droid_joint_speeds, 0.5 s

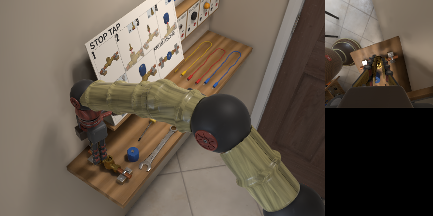R joints 15 8 36 75 0 61 -76, 616 -150 109, 0 0 -100, 88 -48 0, 13. Torso joints 119. Camera 206 371 1040, 23 -63 -74, -93 -37 3

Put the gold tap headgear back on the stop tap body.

[0.10, -0.05, 0.00, 0.04, 0.00, 0.01, -0.68, 0.92, 0.000]
